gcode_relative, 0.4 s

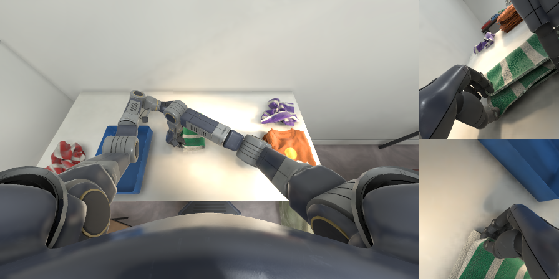R 406 135 33, 3 -42 -91, -4 90 -42, 0, tips 11 42 124, 22 54 127, 4 60 128, -12 78 122, -27 83 109. L 572 156 25, 3 -40 -92, -5 91 -40, 28, tips 15 -26 124, 21 -69 125, 4 -69 126, -13 -70 122, -28 -71 109. Base. Head 0 62. Camera 98 2 667, 47 0 -88, 0 -100 0

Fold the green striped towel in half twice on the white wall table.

T1 G91 G1 X4.0 Y-0.4 Z-0.2
T2 G91 G1 X6.4 Y-1.1 Z-0.3 A0.0 B0.0 C0.0 S32.2
T2 M100 (thumb) -0.1 2.3 0.1
